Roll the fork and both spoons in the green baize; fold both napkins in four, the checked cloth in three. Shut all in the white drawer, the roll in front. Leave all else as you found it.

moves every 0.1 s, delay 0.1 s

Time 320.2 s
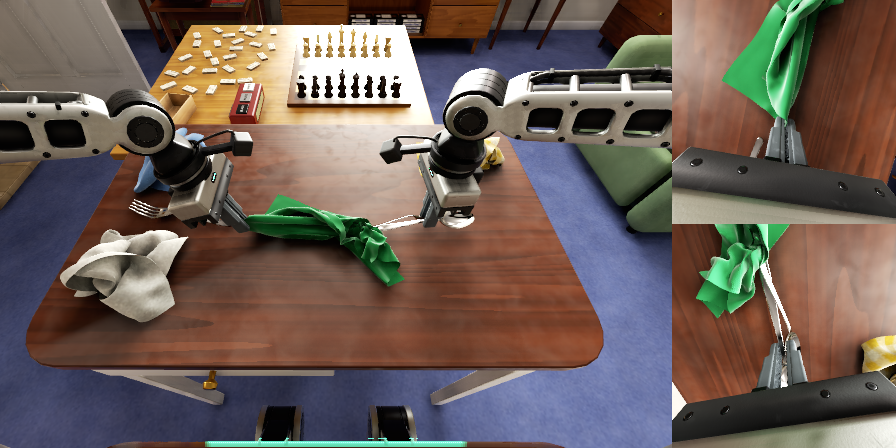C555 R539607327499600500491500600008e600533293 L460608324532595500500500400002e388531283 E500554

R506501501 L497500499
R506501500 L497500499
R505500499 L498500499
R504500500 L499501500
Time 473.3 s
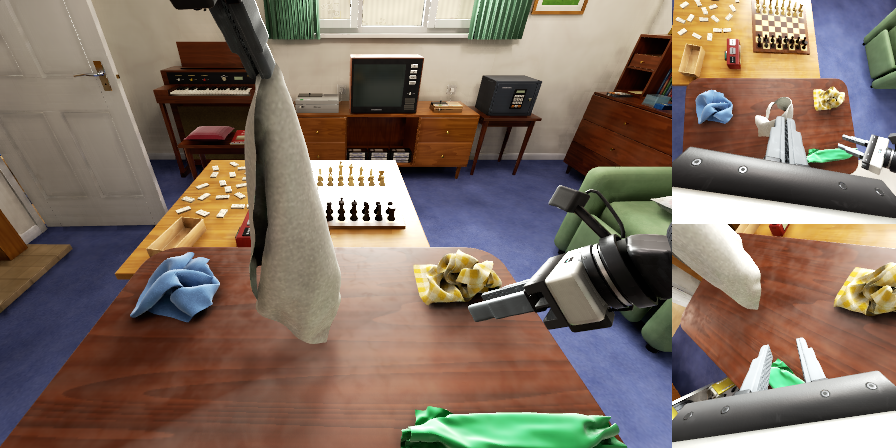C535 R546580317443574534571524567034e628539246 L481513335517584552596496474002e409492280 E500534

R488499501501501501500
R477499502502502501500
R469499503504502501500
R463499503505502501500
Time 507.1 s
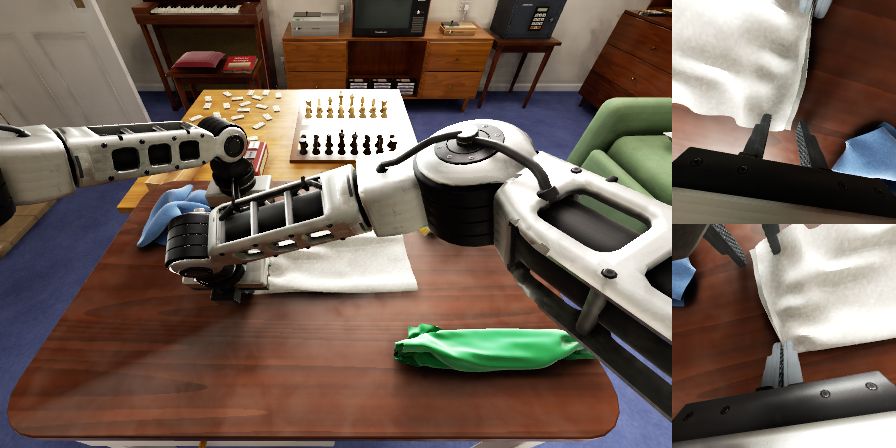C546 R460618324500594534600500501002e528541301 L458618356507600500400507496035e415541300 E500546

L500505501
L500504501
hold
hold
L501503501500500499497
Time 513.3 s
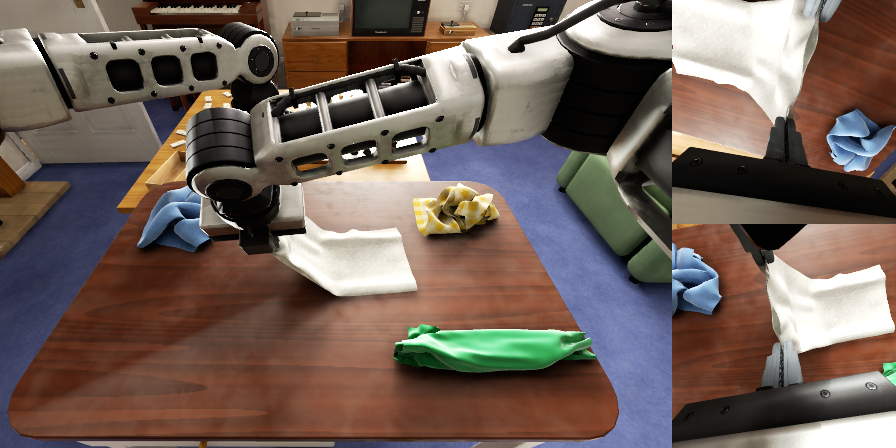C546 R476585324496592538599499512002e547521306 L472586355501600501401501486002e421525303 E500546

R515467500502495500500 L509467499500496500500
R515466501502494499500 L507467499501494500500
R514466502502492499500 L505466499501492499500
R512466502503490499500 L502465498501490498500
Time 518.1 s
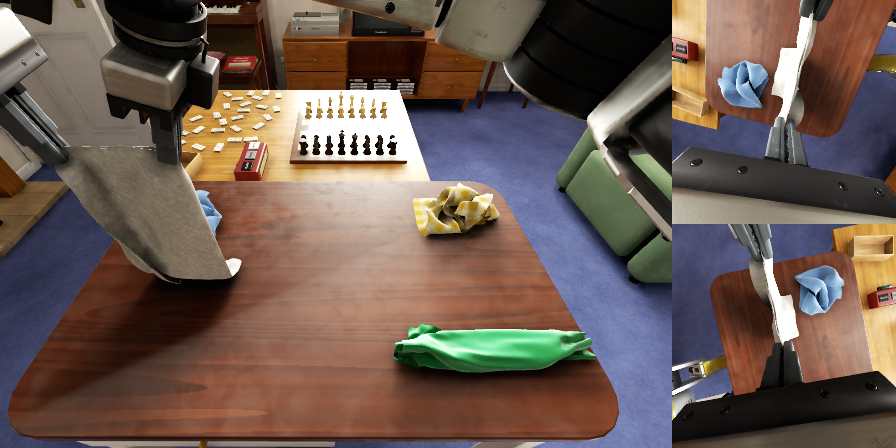C546 R451552324466594508500491600002e539513302 L420552324507599509500509400002e377514261 E500546

R501522477495500500500 L500523478495500500500
R500523478495500500500 L500522478494500500500
R500523478495500500500 L500523478494500500500
R500522478495500500500 L500523478495500500500
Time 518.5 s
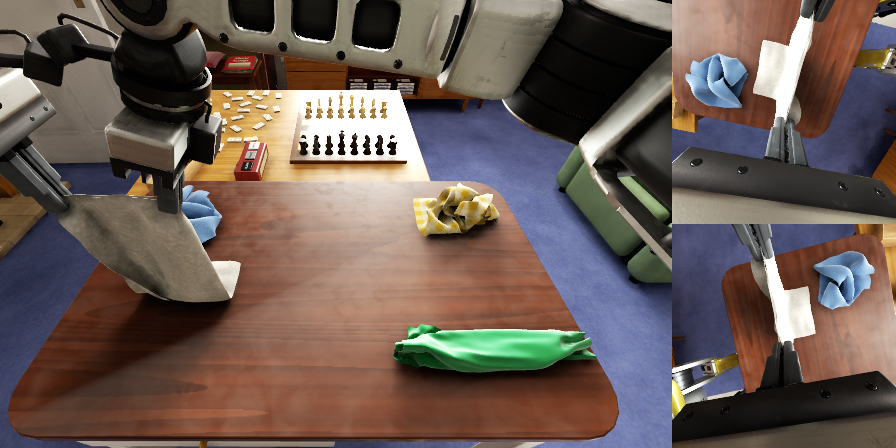C546 R451562314466594502500498600002e541518304 L420562314507600501500501400002e374519256 E500546

R500522478494500500500e502510502 L500522478495500500500
R500522479494500500500 L500521478495500499500
R500521480495500500500 L500521479495500499500
R501520480495499499500 L500520480495500500500
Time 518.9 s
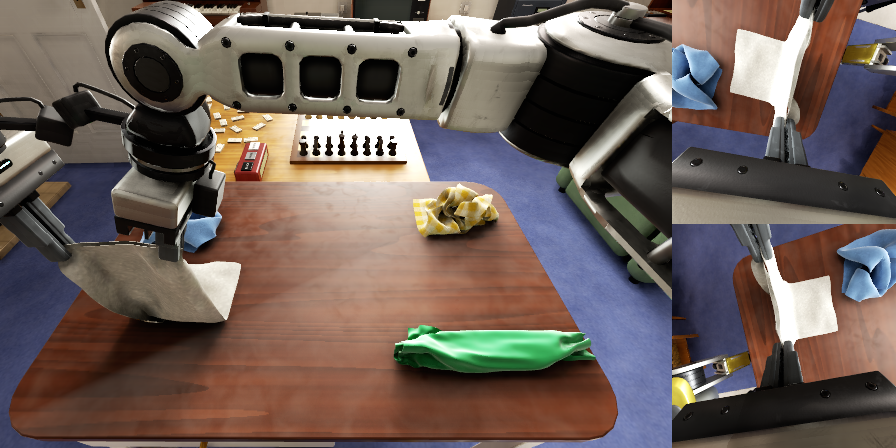C546 R451572305465594494500506600002e542524305 L420572304508600494500494400002e372524251 E500546

R500519480495499500500 L500519480495500500500
R500520480495500500500 L500519481495500500500
R501520481495500500500 L500519481494500500500
R500519481494500500500 L500519481494500500500
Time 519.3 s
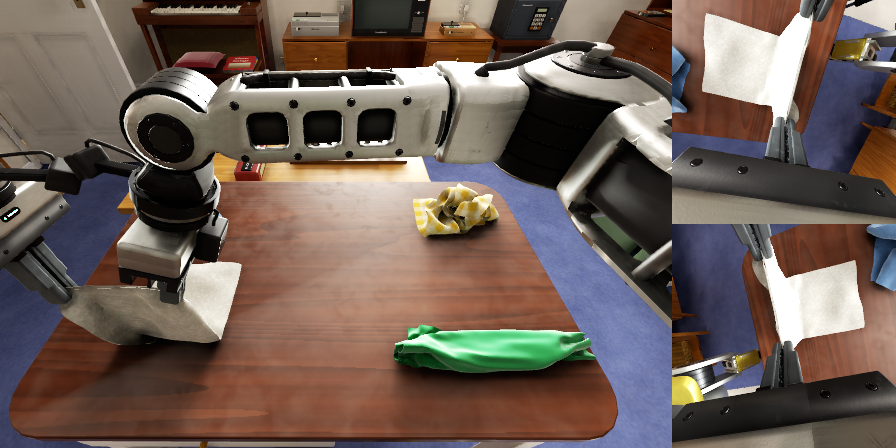C546 R451581296466593487500513599002e542529306 L420581296508599487500487401002e371527247 E500546

R500518481494500500500 L500519480495500500500
R500518481495500500500e500508500 L500518481495500500500
R500516483496500500500e499508500 L500516484496500500500e500504495
R500513487497500500500e498510499 L500513487496500500500
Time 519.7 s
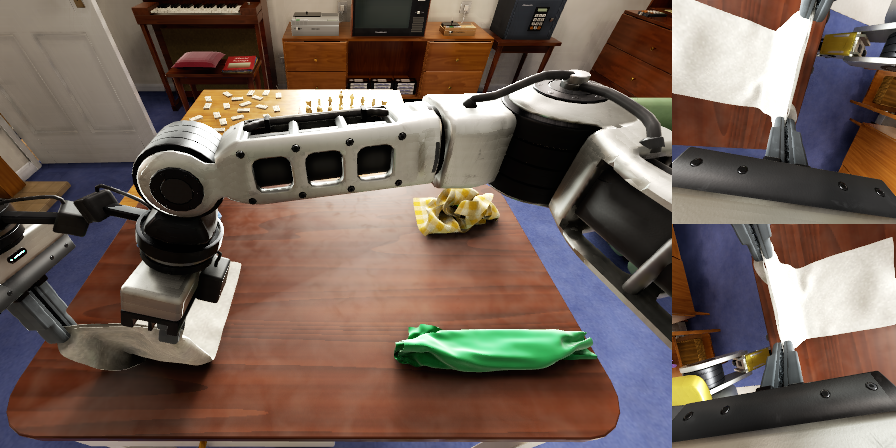C546 R451588287466592480500522598002e542535305 L420589287508597478500478402002e370529243 E500546

R500509491497500500500e499508499 L501508491
R501507494e501503500 L500506494498500500500
Re500501500 L500503498
L500501499
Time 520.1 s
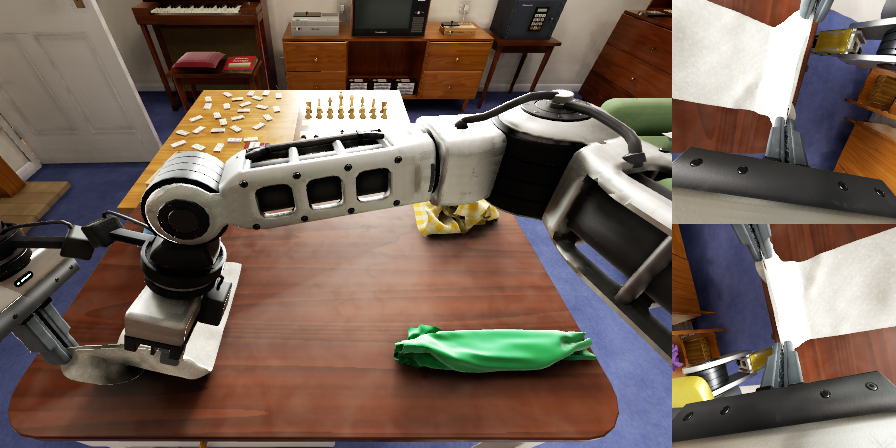C546 R451592284466591477500524597002e542537305 L420592284508597476500475403002e370530243 E500546

hold
R500500500
hold
R500500501 L500499501
R500498504 L500498504
R500497509501500500500 L500497509501500500500
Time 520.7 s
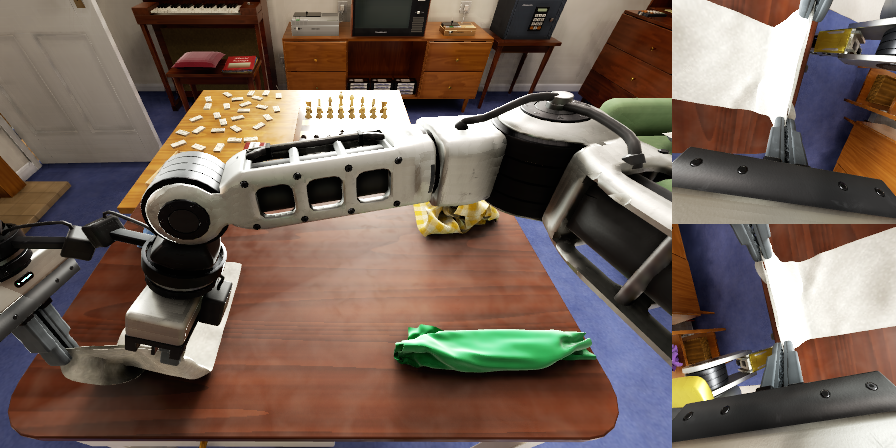C546 R451592285466591477500524597002e542538305 L420592284508597475500475403002e370530243 E500546

R499494515502500500500 L499495516502500500500
R499492521503500500500 L499493521503500500500
R499491525503500500500 L499491525504500500500
R499492527503500500500 L499492527504500501500
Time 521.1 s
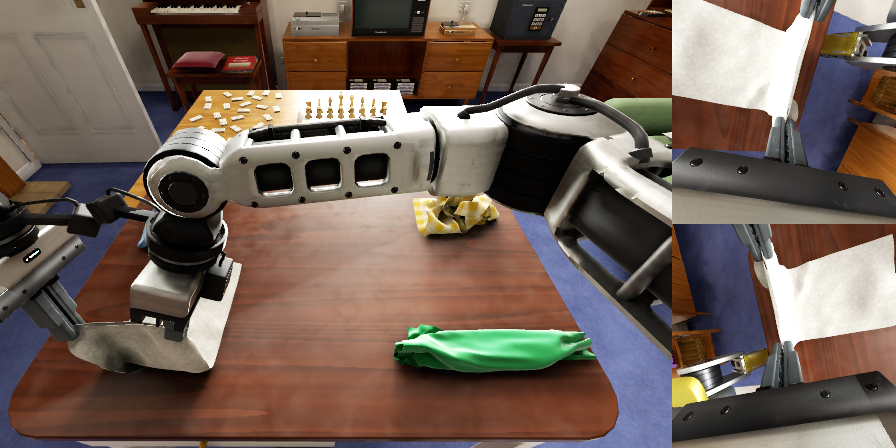C546 R451589292466592480500521598002e542536305 L420589292508597478500478402002e371529247 E500546

R499495527504500500500 L499495528504500501500
R499499528504500500500 L499499528503500500500
R499504529503500500500 L499504528503500500500
R499507529503500500500e496500499 L499507529504500500500e507495518
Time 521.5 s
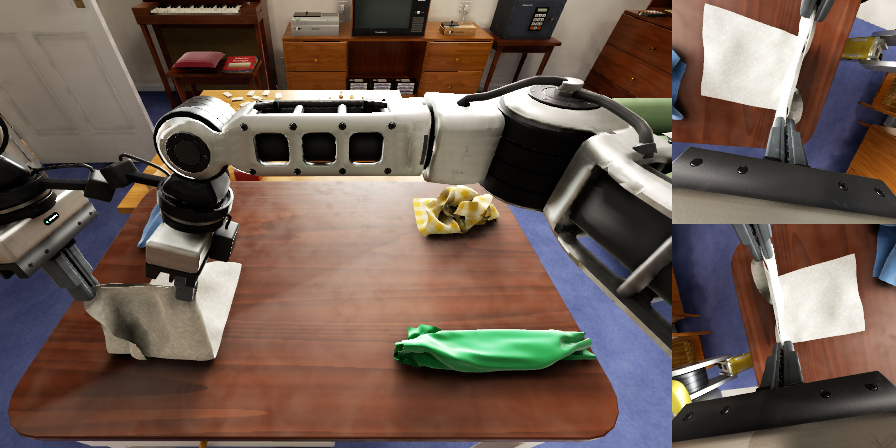C546 R451588304466593485500516599002e541535305 L420588304507598483501483401002e373526254 E500546

R499509529503500500500 L499509529504500500500e508495519
R499510528503500500500 L499510528503500500500e507497517
R500513525503500500500 L500513525503500500500e507500516
R500515523503500500500 L500515523e507501515
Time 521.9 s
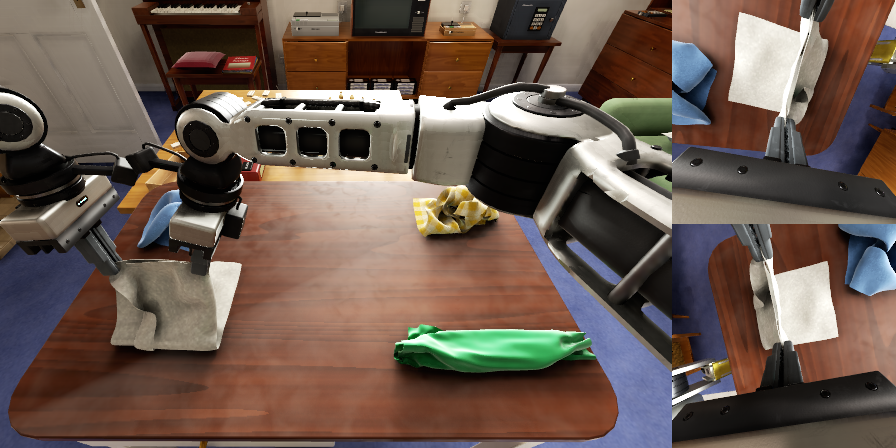C546 R450593317466593489499512599002e538537305 L419593317507599488500488401002e377525264 E500546

R499517520 L499517520502500500500e507502514
R499519517 L499519517
R500520516501500500500 L500520516
R500520515 L500520515501500500500
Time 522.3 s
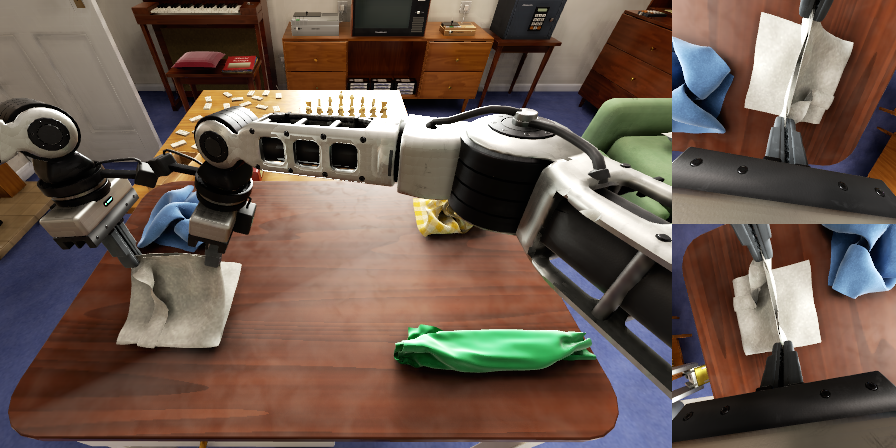C546 R450600325466594490499510599002e536540304 L419600324508599490500490401002e379526269 E500546

R500518514 L500518513
R499517511501500500500 L500517511501500500500
R499516508 L500515509
R500515506 L500514506
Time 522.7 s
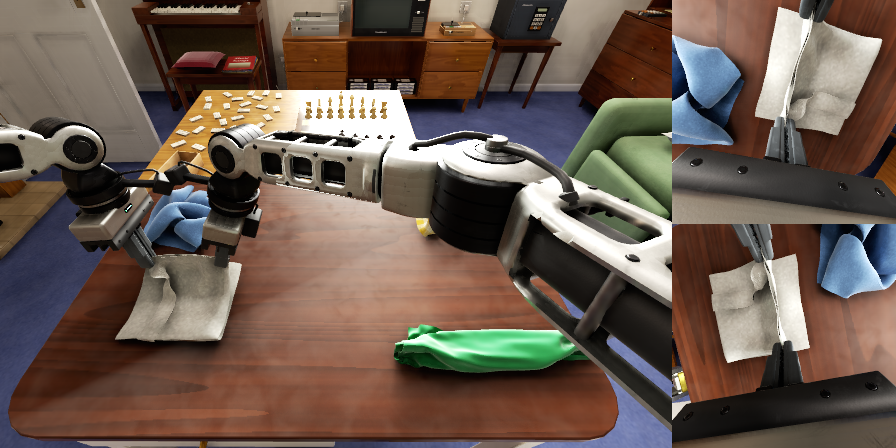C546 R450608330466594491499509600002e531546301 L419609330508599491500491400002e383529275 E500546

R500512505 L500513505
R500511504 L500511504
R500508503 L500508503
R500505502 L500504502
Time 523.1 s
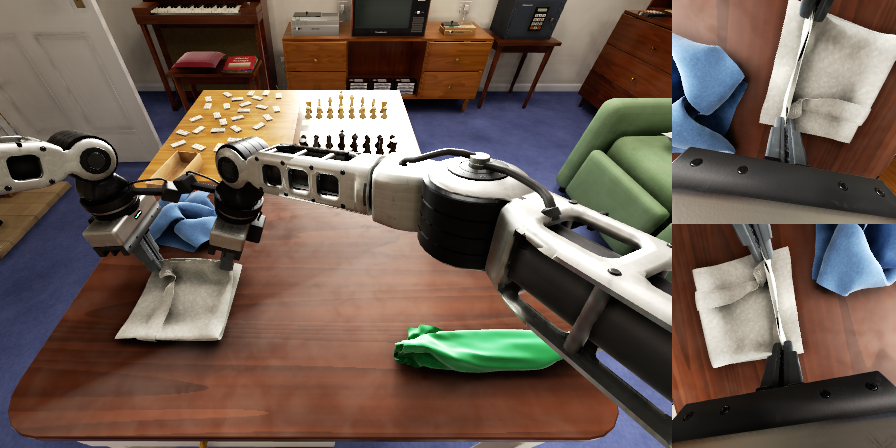C546 R450613332466594491499509600002e529549300 L419613332508599491500491400002e385531277 E500546

hold
hold
R500497499 L500498499
R500494498 L500495498
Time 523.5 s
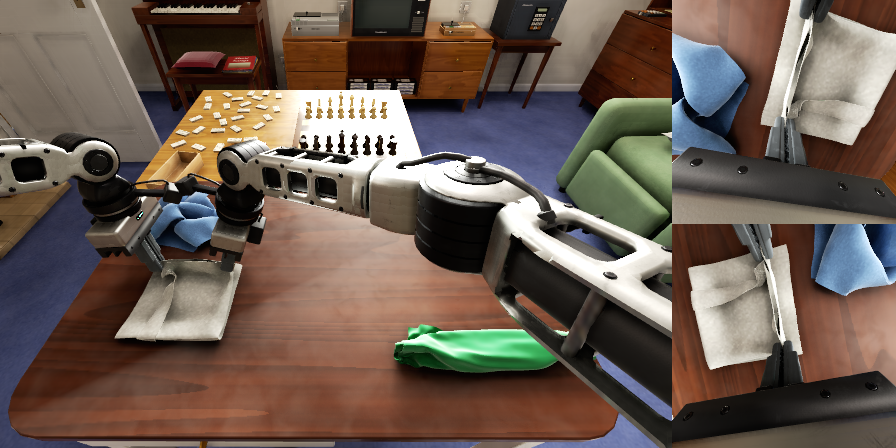C546 R450614332466594491499509600002e529549300 L419614332508599491500491400002e385532278 E500546

R500489497 L500490497
R500485496 L500485496
R501480495 L500480494e496490494
R501476493 L500476492e495487492
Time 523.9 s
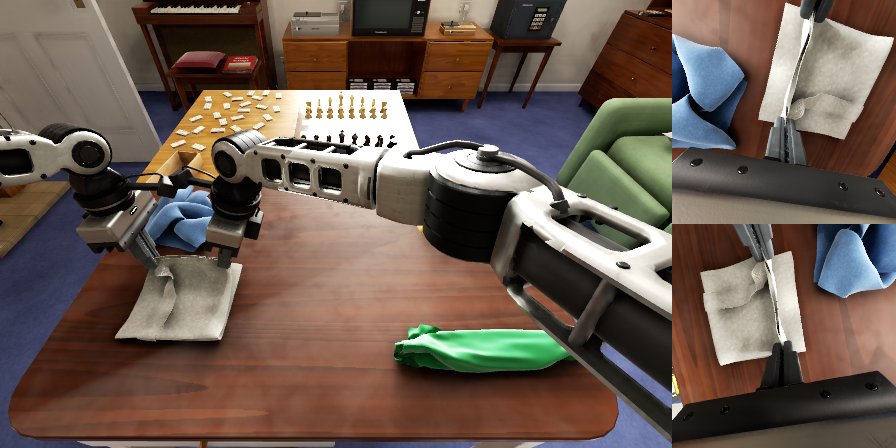C546 R450607331466594491499509600002e532546301 L419608330507599491500491400002e383529275 E500546

R500472491e510481506 L501471491
R501468491 L501468491
R501465491 L501466491
R502465491 L501465491
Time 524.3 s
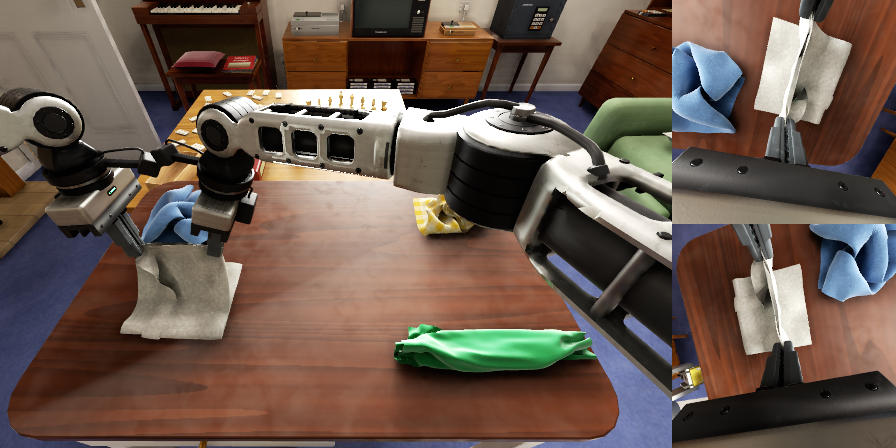C546 R450595327466594492499509600002e535539303 L419595327507599491500491400002e381525271 E500546

R502464490500500500500 L502463491
R502462490 L503462491
R503461491 L503461490
R504460491e506477501 L504461490e499487493
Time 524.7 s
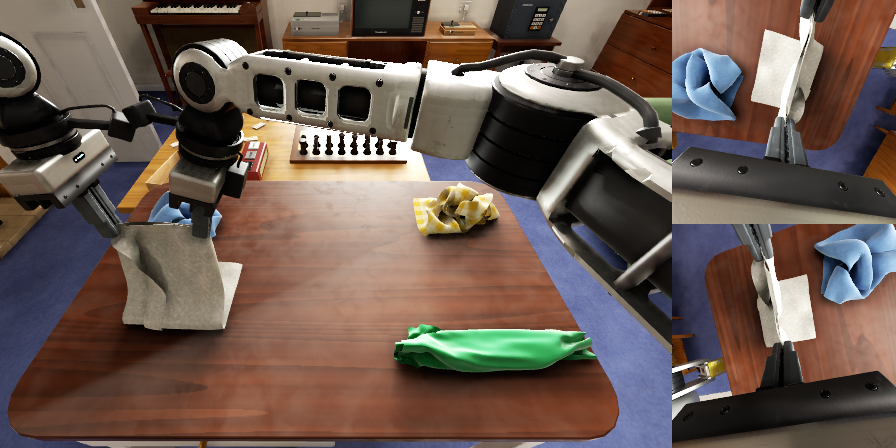C546 R451577323466594492499508600002e539529305 L420577322507599491500491400002e378520266 E500546

R506461490499500500500e507476500 L505461490499500500500
R508462489 L507462490
R510465489498500500500 L510465490498500500500
R512466488498500500500 L512466489497500500500
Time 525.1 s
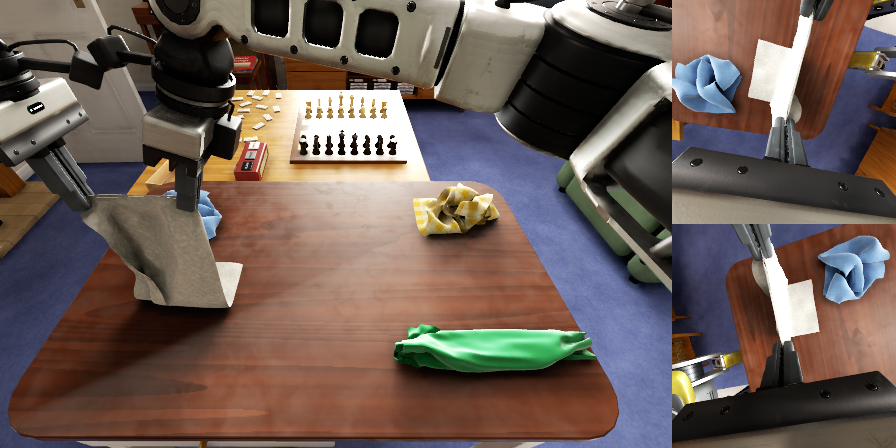C546 R455560318466594491500510600002e542520305 L423561318508599490500490400002e379515265 E500546

R515468487497500500500 L515468488497500500500
R517469487497500500500 L517469486497500500500
R518471487496500500500 L518470486496500500500
R519471486496500500500e516486498 L519471486496500500500
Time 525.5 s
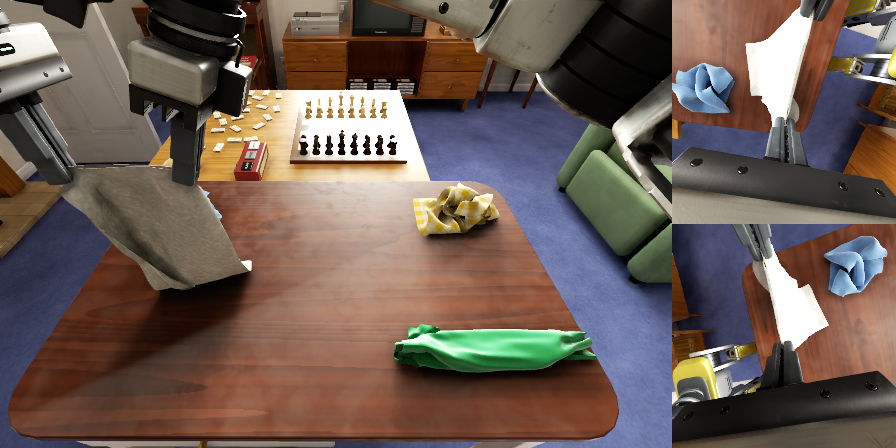C546 R462547312466593487500514599002e549515305 L431547312507599486500486401002e381510267 E500546

R519473485496500500500e516486497 L519473486496500500500e509483505
R520475485496499500500 L520475485496500500500
R520479484496499499500 L520479485496500500500
R520483484496500500500 L520483484496500500500
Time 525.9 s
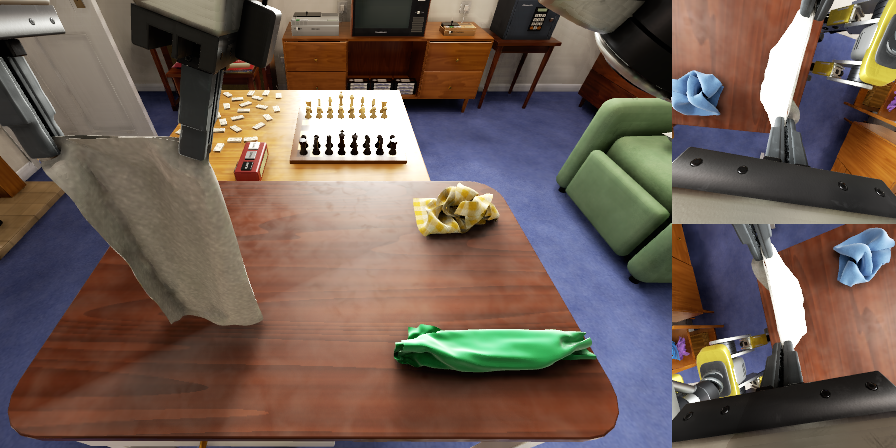C546 R469537307466592482499519598002e554511304 L438537307507598481500481402002e384504268 E500546

R520488483496500500500 L520488482496500500500
R521492482496500500500 L521492482496500500500
R521496481496500500500 L521496481496500499500
R522499481496500499500 L521498481496500499500
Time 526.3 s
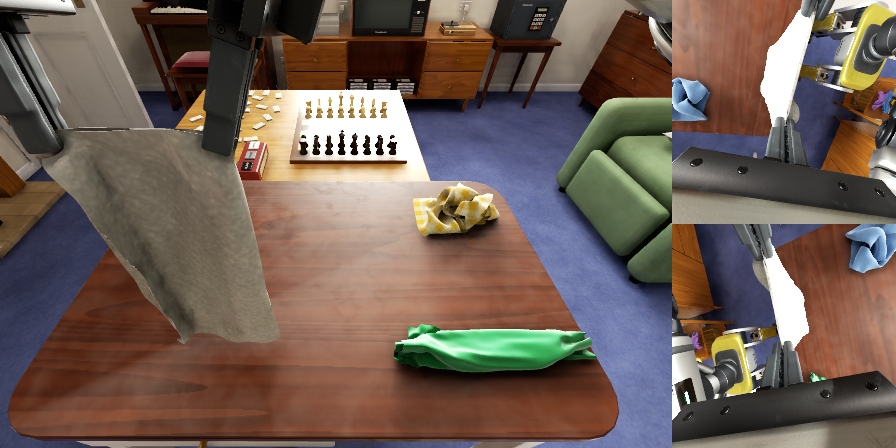C546 R479532298465591477500525597002e564510303 L448532298507596475500475403002e388500271 E500546

R521500481495500499500e521502497 L521499481496500500500e508491503
R521500480495499500500 L521500481496500500500e508490503
R520500482496500500500 L520500481496500500500
R518500484497500500500 L518500483496500499500
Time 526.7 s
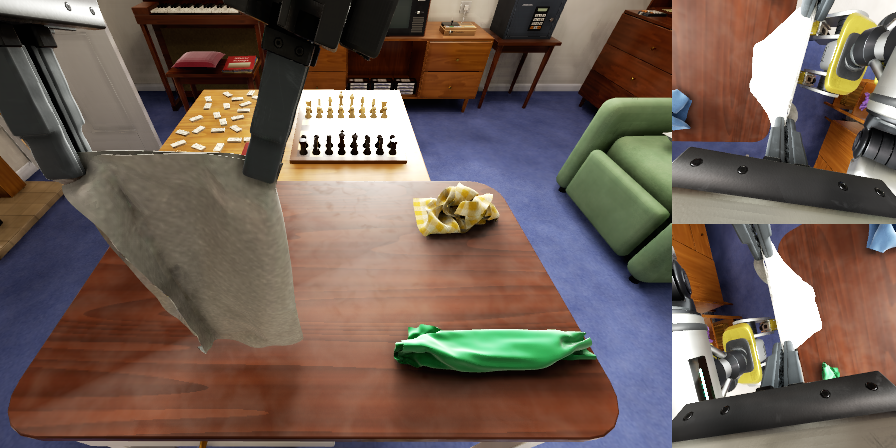C546 R488532290466589471500531595002e573512302 L457532290507595469500469405002e392496273 E500546

R514500487497500500500 L514500487497500499500
R511499489 L511500490498500500500
R508500493498499499500 L508500493498500500500
R505500496 L505500496
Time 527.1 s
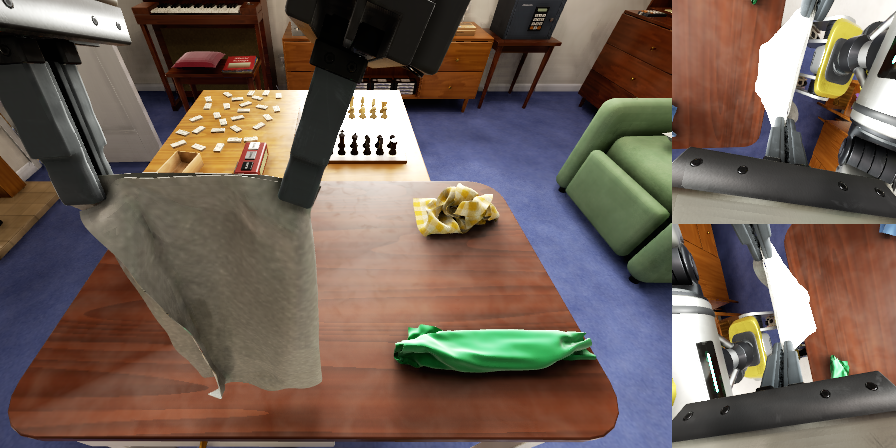C546 R493532285466589469500533594002e578513301 L462532285507594466500466406002e394495274 E500546

R502500498499500500500 L502500498
hold
hold
hold
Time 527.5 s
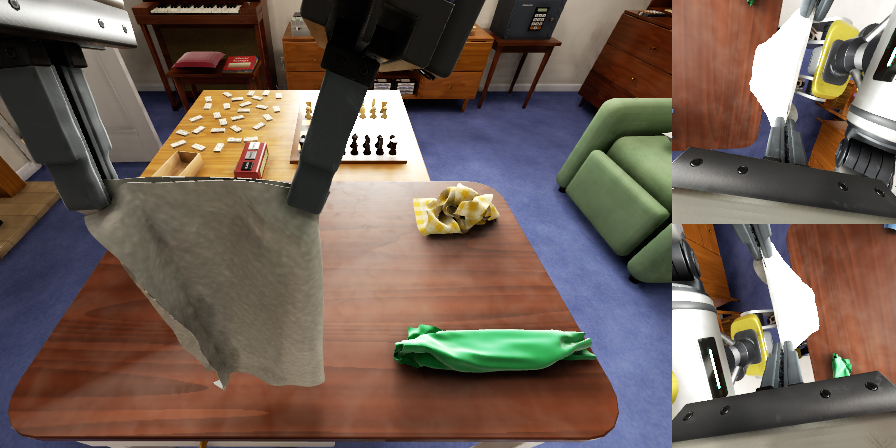C546 R494532284466588468500534594002e579513300 L463532284508594466500466406002e394495274 E500546

hold
hold
hold
hold
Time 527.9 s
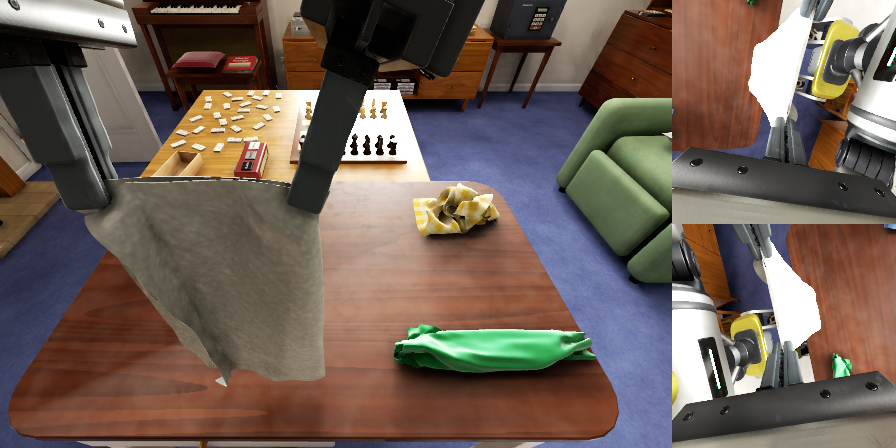C546 R494532284466588468500534594002e579513300 L463532284508594466500466406002e394495274 E500546

hold
hold
hold
hold
